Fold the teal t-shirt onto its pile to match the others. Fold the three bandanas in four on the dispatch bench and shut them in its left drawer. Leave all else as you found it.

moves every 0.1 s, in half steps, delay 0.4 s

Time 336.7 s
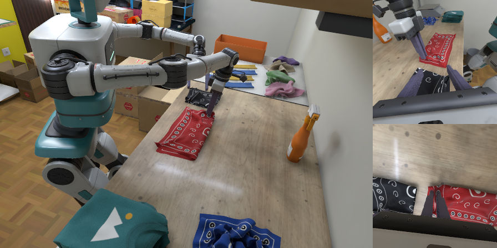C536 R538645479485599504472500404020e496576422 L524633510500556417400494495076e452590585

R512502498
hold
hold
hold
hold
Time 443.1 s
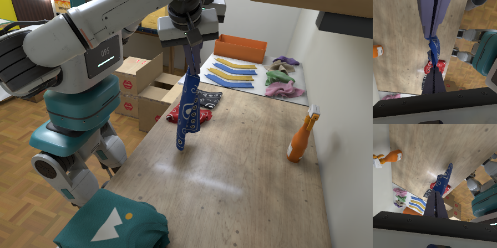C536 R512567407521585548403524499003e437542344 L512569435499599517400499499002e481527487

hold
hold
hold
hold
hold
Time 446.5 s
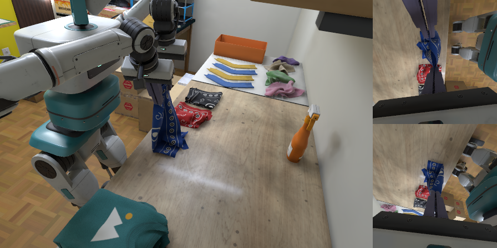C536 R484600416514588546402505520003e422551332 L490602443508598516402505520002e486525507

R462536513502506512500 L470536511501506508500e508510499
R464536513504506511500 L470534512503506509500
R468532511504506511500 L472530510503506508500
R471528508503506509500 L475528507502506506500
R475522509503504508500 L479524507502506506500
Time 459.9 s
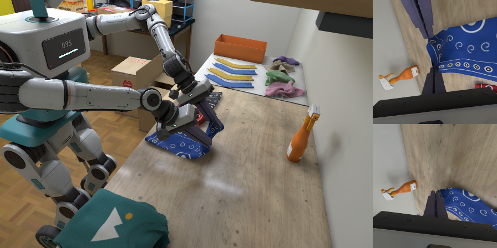C536 R527625404572567517431566531003e415561357 L539626428564573476433569530002e466555511

R455492522499500496500 L457496522500502500500
R453500523497500499500e483492489 L457502522
R455506522e486494490 L457510522499500498500
R457514522e490502491 L459516521499498496500
R457522522e492510488 L458522519499500496500
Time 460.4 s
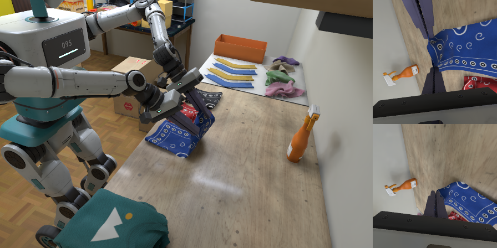C536 R517620409573566514433567532003e410557354 L529621433564573475433568530002e465548518

R457524522e495512491 L460524518499500496500
R457526522e495512491 L460526520
R459528521e497514492 L462528518499500496500
R459530521e499518492 L464530517499500496500
R460530518e503520497 L466532518498500494500
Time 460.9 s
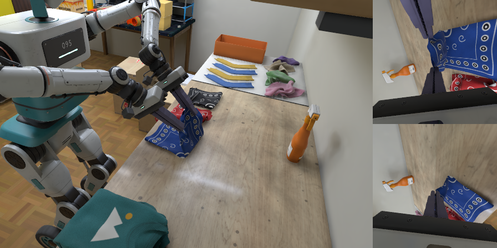C536 R505623415574566513434568531003e407558352 L517624439565571474435570530002e464545524

R464532517e502520495 L466534518498500494500
R464536517e506524498 L467536516498500494500
R464538517e505526496 L469534513498500494500
R467534516e506524498 L470532512496500495500
R473530514e506522500 L474528511496500495500
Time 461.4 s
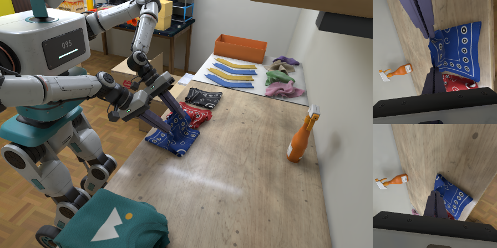C536 R493630420574566513434568531003e407562350 L507632444568568473438573529002e465547526

R477526512e507520502 L481524511498500494500
R480522509e504518499 L484522508498500494500
R486516507e504510501 L487516507
R491512505e505506502 L491510503499500498500
R495506504e502502499 L494504502
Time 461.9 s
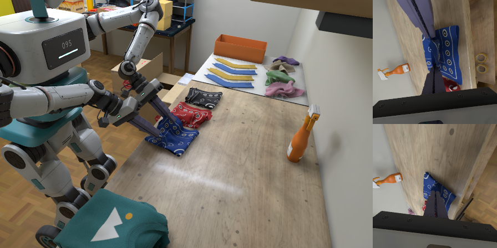C536 R484639424574566513434568531003e408569350 L498641448572563471442577526002e467553525

R498502501 L498502501
hold
hold
hold
R502498499499498498527 L502498499500500500528
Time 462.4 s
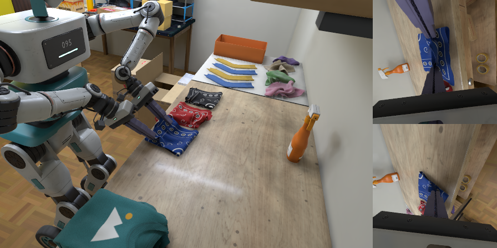C536 R481643426574566513434568531003e409572350 L495644449574561470445579525002e468557523

R502496499 L502496499503500501500
R500494500 L500494500
R500494500 L500494500
hold
hold
hold
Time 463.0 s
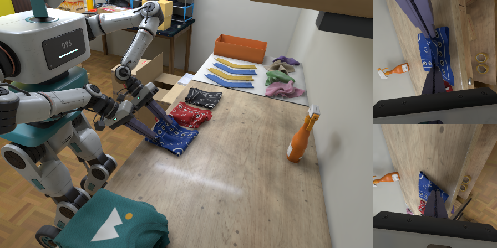C536 R481643426574566514434568530003e409572350 L495644449573561471444579526002e468556524

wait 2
R483496506504500505500 L483498506501500504500
R464492513506500511500 L466492512503500508500
R453486517507502514500 L453484518505498509500
R447482519509502518500e492468501 L447480523507498513500e488466508
R447472519509500518500 L449472524507500514500e483456519
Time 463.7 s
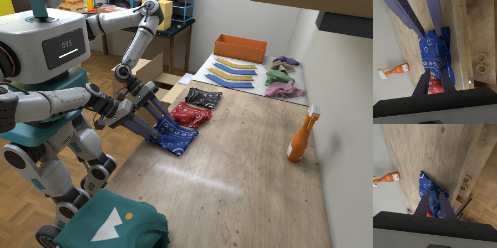C536 R481642426574566514434568530030e409571350 L495643449573561471444579526030e468556524

R451466517507500519500 L454466525508500516500
R462466513506500517500 L463466521508500516500
R472470510507500513500 L474472517505500513500
R485482505 L486484509503500508500
hold
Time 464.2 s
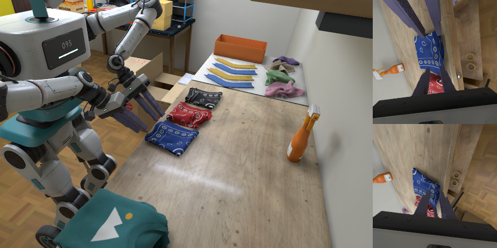C536 R469638430565574518426557535030e406565349 L483639454567570475437572529030e465549527

hold
R500502500
hold
hold
L499504504499500503526
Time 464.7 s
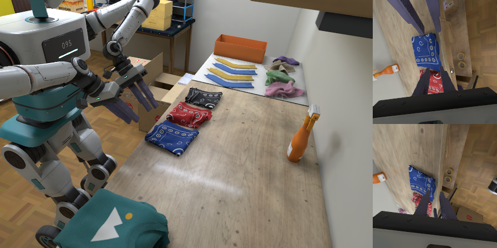C536 R462631433558579521421548538030e403559348 L477633458560577477430564532030e462542532

L497508510498502505500
L495512517499502509500
L494516519498502511500
L491522522496502514500
L488524527495504517500
L489528534494504519500
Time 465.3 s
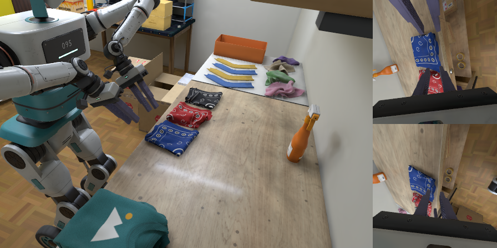C536 R462632432558579521421548538030e403559348 L477634459559578476429563532030e462543535

L488530538493504522500
L484532539492504524500
L482534540492504524500e477548586
L483536542492506524500e471560586
L486538539493506524500e470562578
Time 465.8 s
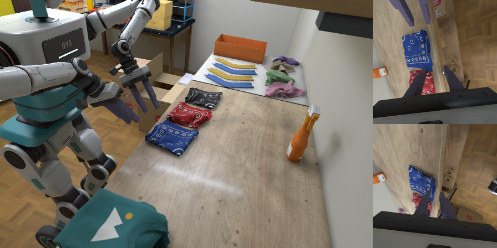C536 R462632433558579521421548538030e403559348 L475640466546584472422554532056e461548549

L493536528493510509500e472562561
L500534519491514493500e472560552
L505534513490514482500e471560544
L507534508489514481500e471558538
L506534506489516481500
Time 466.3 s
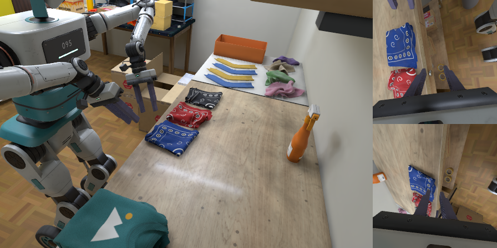C536 R462632433558579521421548537030e403559348 L470649477525590464413538532056e454561571

L506532506488516479500
L506532506488516479500
L506534506491516480500
L506532506491514480500
L506530506489514481500
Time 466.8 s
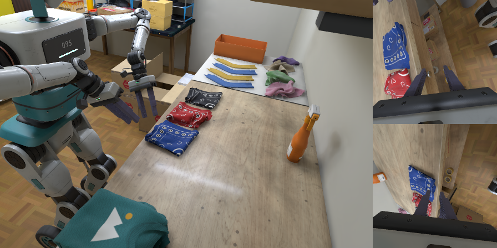C536 R462632433558579521421548538030e403559348 L471659480531581450426554540056e445578584

L506530506489516481500
L508528504490516478500
L511524500492512477500
L513518495491508475500
L516514492493508473500
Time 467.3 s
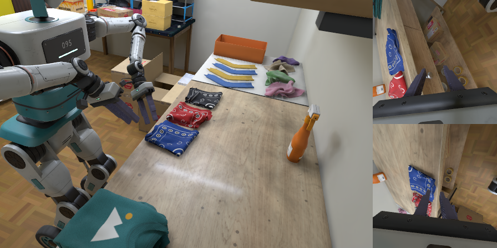C536 R462632433558579521421548538030e403559348 L473667482537570439442569543056e439585589

L516512492493508473500
L516512492493506473500
L514512493493506473500
L514512491493508475500
L514512493493508475500
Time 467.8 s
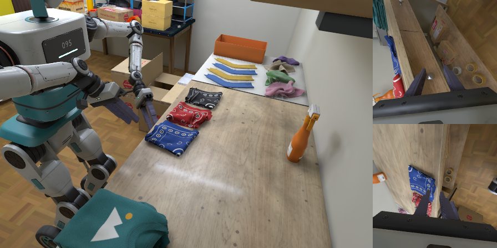C536 R462632433558579521421548538030e403559348 L476674481544556430463583543056e434594590

L514510493493508475500e504528486
L513510493494506477500
L510508492495506480500
L509508495494506483500
L507508495495504485500
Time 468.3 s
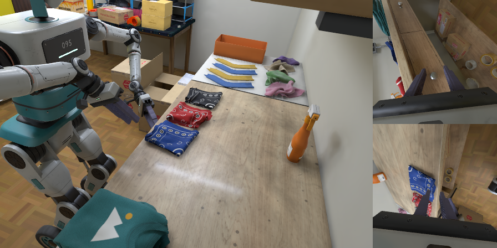C536 R462632433558579521421548538030e403559348 L481678479551538423489592538056e432606588

L505506496498502488500
L504504499499502490500
L503502497497502492500
hold
hold
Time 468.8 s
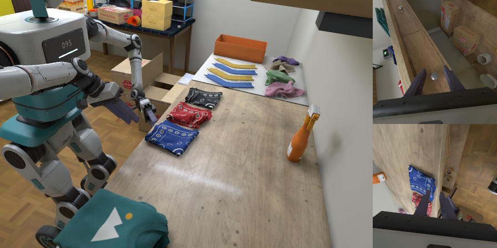C536 R462632433558579521421548538030e403559348 L483680478552526419506594534056e433610585

hold
L508500499
L520500495
L528498490
L530496489
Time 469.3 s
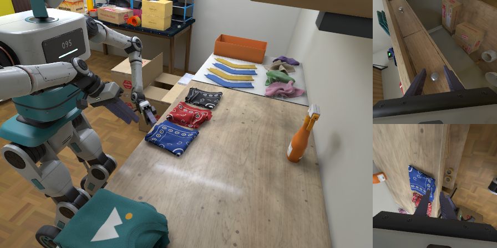C536 R462632433558579521421548538030e403559348 L484680477552522418511594532056e434612583

L532496489
L532498489
L528498490
L521498493
L511498496
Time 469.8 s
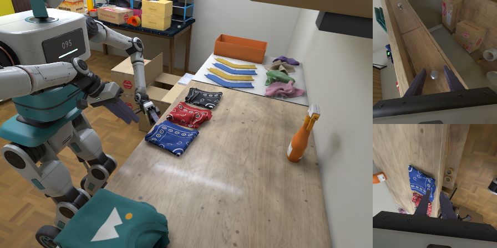C536 R462632433558579521421548538030e403559348 L491680475552522418511594532056e437613581

hold
hold
hold
L500500500500500500460
L500500500500500500460
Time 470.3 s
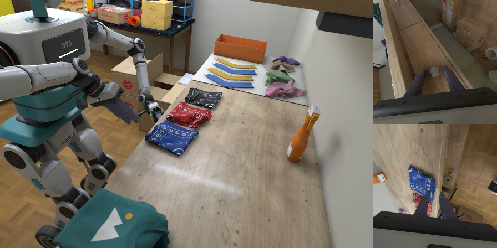C536 R462632433558579521421548538030e403559348 L495679473552522418511594532056e439613579

L500500500500500500460
L500500500500500500460
L500502500500500500466
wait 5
L496502501
L491502503
L479502507
L464502513
L449502518
